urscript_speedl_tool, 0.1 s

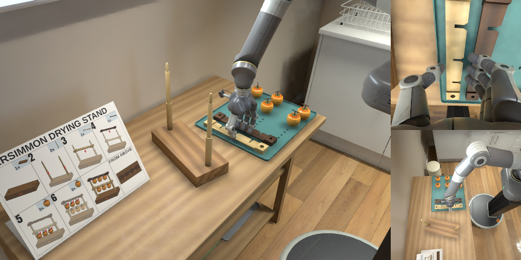R 181 777 1079, 0 100 1, 65 -1 76, 50, tips 0 -38 176, 30 35 178, 0 35 178, -30 35 178. Camera 1622, 0 58 81, 100 -1 0

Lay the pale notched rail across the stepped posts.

speedl(in_tool([0.003, 0.002, 0.041, 0.00, 0.00, 0.00]), a=5)
rq_move(172)
set_thumb([0.000, 0.000, 0.000])
set_index([0.000, 0.000, 0.000])
set_middle([0.000, 0.000, 0.000])
set_ring([0.000, 0.000, 0.000])
